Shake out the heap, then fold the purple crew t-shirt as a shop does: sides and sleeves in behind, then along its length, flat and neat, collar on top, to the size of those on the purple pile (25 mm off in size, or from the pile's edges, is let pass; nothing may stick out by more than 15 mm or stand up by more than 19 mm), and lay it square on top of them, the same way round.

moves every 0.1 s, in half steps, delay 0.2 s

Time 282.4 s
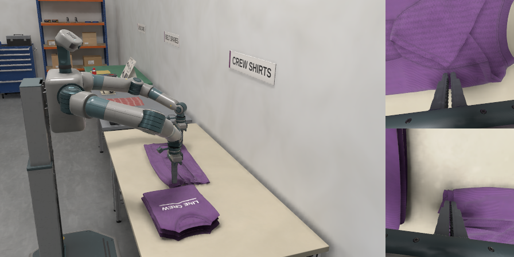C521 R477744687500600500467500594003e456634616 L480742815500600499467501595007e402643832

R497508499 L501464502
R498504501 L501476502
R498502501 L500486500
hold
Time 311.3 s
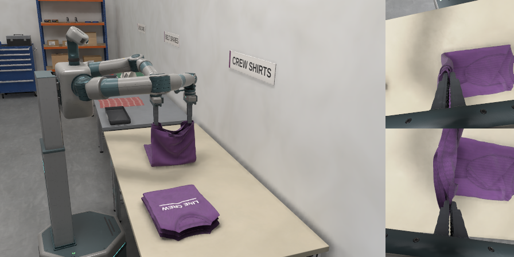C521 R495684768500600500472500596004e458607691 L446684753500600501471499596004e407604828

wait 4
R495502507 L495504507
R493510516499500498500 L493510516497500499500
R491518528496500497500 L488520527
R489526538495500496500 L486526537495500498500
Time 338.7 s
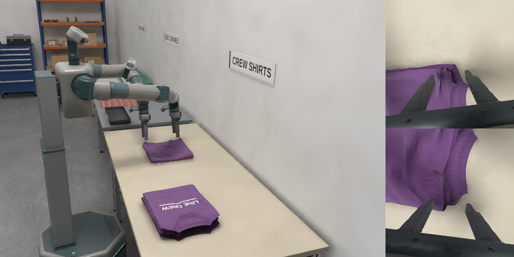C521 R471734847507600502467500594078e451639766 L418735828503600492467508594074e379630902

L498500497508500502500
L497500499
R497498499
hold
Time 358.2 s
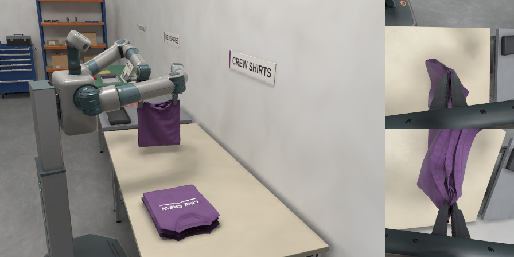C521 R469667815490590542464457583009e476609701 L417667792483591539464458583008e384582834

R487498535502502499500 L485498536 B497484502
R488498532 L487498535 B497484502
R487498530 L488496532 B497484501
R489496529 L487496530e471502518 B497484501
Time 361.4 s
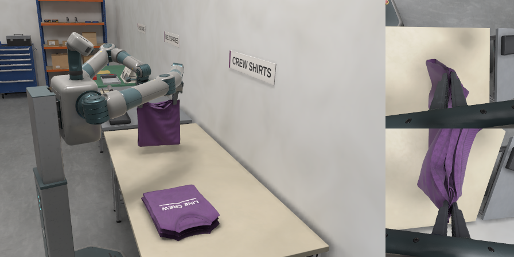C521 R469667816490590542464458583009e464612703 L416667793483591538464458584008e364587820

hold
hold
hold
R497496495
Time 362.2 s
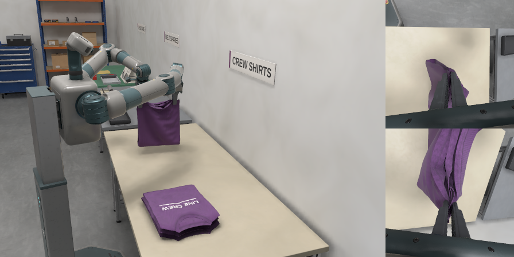C521 R469667816490590542464458583009e463612703 L416667793483591538464458583008e364587820

B499499500
B498494500
B495487500
B492479500
B489471500
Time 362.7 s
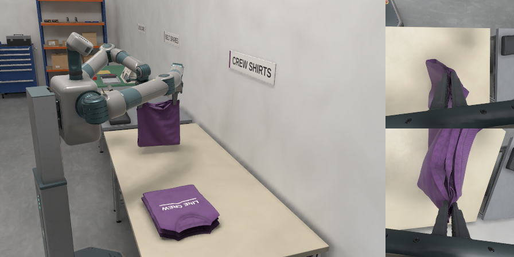C521 R469667815490590541464458583009e463612702 L416667792483591538464458584008e364587819

B486464501
B483458501
B481452501
R495498496 B480446500
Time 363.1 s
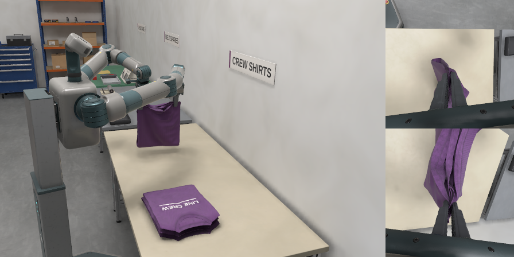C521 R471667802490590542464458583009e466611690 L419667779483591538464458583008e366587807

B478442501
B476438501
B474434501
B473431500
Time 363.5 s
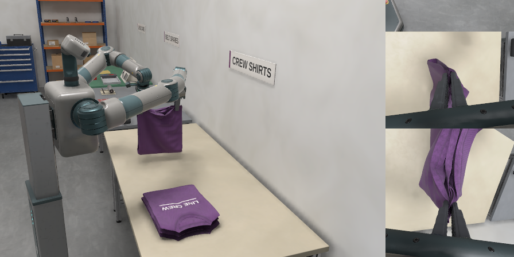C521 R475667778490590542464458583009e470611668 L422667755483591538464458583008e370587785

B473430500
B473430501
B473430501
B473431501
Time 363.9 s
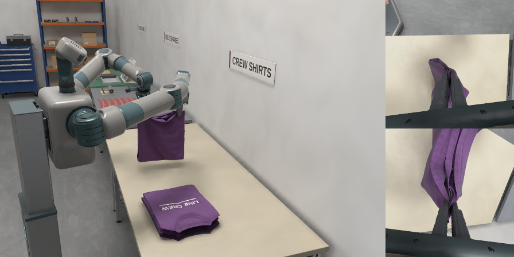C521 R480667748490590542464458583009e475612639 L428667725483591538464458583008e375587755

B474432500
B475435501
B476439501
B478443501
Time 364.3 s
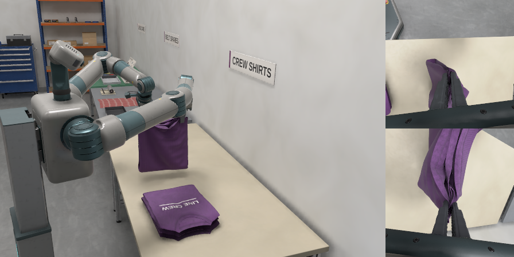C521 R485667719490590542464458583009e480612609 L433667696483591538464458583008e379587725

B480448500
B482453500
B484460500
B487466501
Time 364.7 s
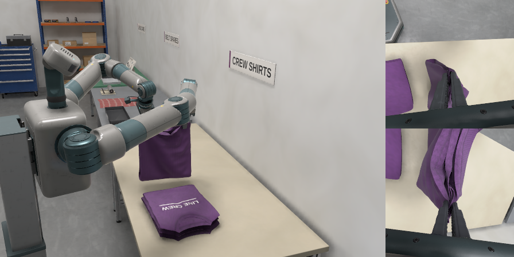C521 R489667695490590542463457583009e484612584 L437667671483591538463458583008e384587700

B490474501
B493481500
B495489500
hold
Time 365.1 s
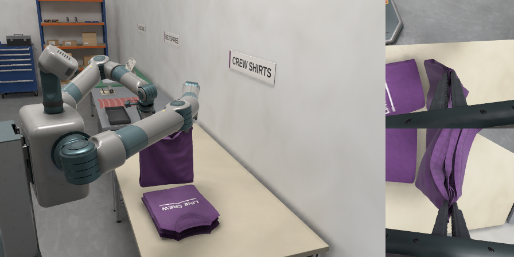C521 R492667681490590542463457583009e487612569 L439667657483591538463458583008e386587685

hold
hold
hold
hold
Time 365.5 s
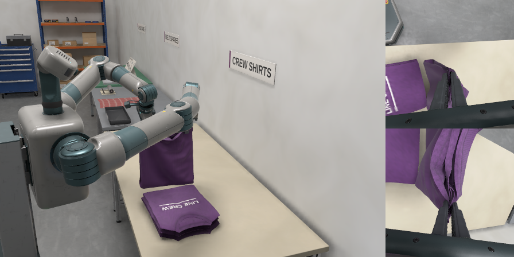C521 R492667679490590542463458583009e488612566 L439667656483591538463458583008e387587682

hold
hold
hold
hold
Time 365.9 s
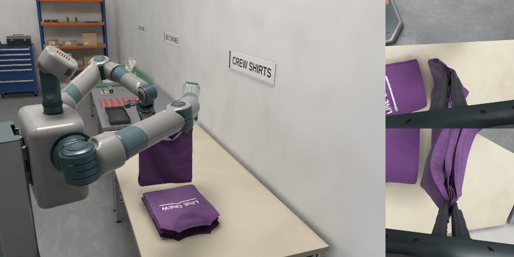C521 R492667679490590542463458583009e488612566 L440667656483591538463458583008e387587682

hold
hold
hold
hold
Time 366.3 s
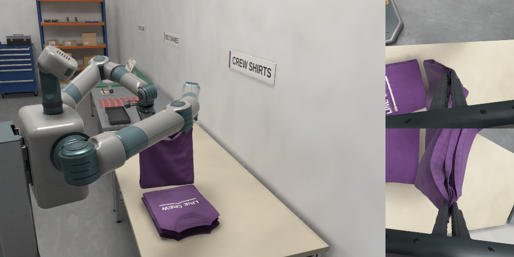C521 R492667679490590542463458583009e488612566 L439667656483591538463458583008e387587682

hold
hold
hold
hold
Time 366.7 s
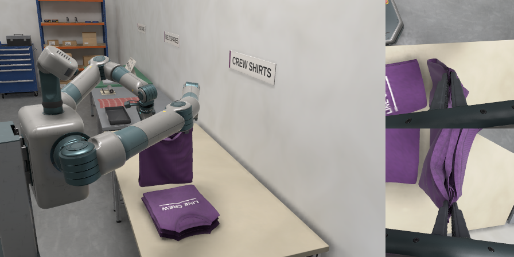C521 R492667679490590542463458583009e488612566 L440667656483591538463458583008e387587682

hold
hold
hold
hold
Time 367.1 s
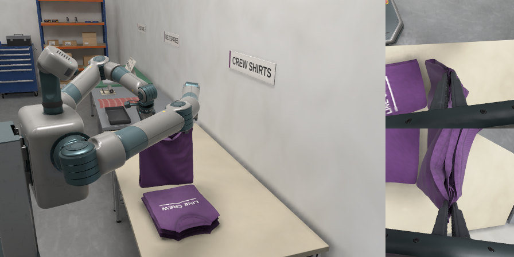C521 R492667679490590542463458583009e488612566 L439667656483591538463458583008e387587682

hold
hold
hold
hold
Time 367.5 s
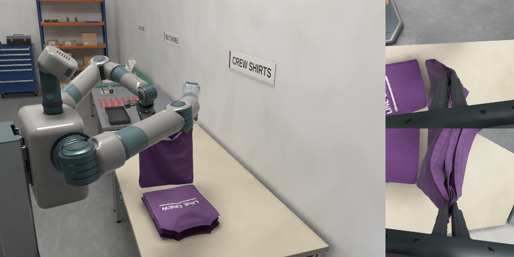C521 R492667679490590542463458583009e488612566 L440667656483591538463458583008e387587682

hold
hold
R501500490 L501500493
R503504485 L502504487
R506510478 L505510481
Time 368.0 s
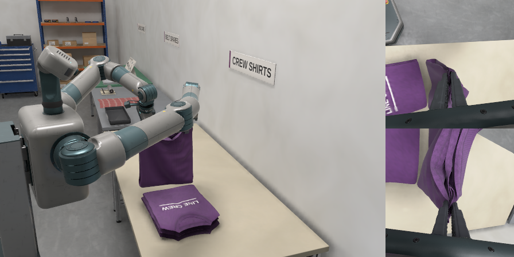C521 R492667679490590542463458583009e488612566 L439667656483591538463458583008e387587682

R510512474503500501500 L509512475
R512516468 L511516471503502501500
R511518466 L512518468
R512518464501500502500 L511518466
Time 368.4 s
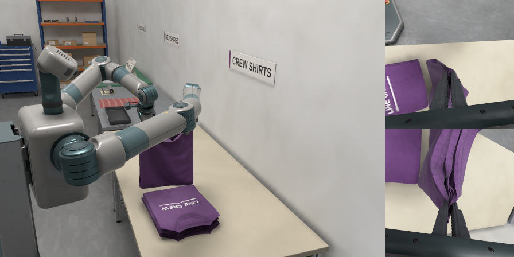C521 R493669677490590542463457583009e491612563 L440669654483591538463458583008e389588681

R513518465 L509518467503500501500
R512516464502502503500 L509518467
R512516464 L511516466503500501500
R514514463 L513514465
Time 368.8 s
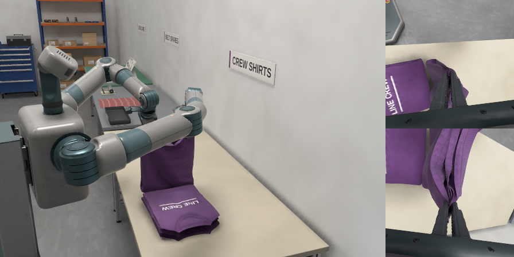C521 R495672672490590543464457583009e497614558 L442672649483590539464457583008e395589679

R514512463503500501500 L514512463
R514510463 L514512463503500501500
R513510461503500501500 L514510463e545498475
R514508463 L515510462503500501500e547500474
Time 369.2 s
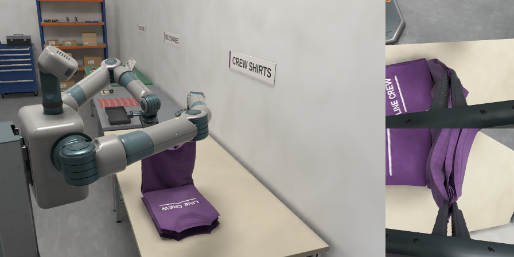C521 R497675667489589543465456583009e503615552 L444675644482590541464456582008e402590677

R514508460504498503500 L514508460503500501500
R515508462 L514508460
R513510461504500503500 L514510463503500501500
R514510463 L514512463
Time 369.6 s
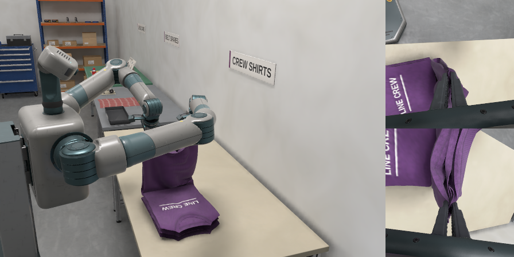C521 R500677661489589544465455582009e507616546 L447677639482589542465455582008e409589673

R512512464503500501500 L513514465503500501500
R511514466504500503500 L513514465503500501500
R511518466 L511516466504500503500
R512520468504500503500 L512520468504500503500
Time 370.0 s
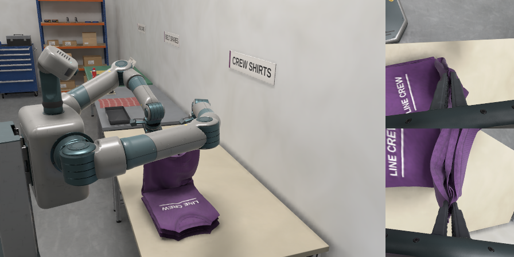C521 R502679656488588546465453581009e512618539 L449679633482588543465453581008e416591669

R512522468 L510522469504500503500
R510522469505500502500 L511524471
R510524469505500502500 L510524469504500500500
R509524470505500502500 L510524469504500500500
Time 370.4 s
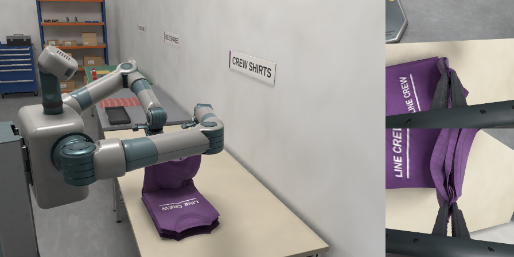C521 R504682651487587547466452581009e515621534 L451682628480587544465451580008e423593665

R509524470 L510524469505500502500
R509524470504500503500 L509524472e537514468
R511524471504500503500 L509524472504500503500e537516468
R509524472506500503500 L509524472
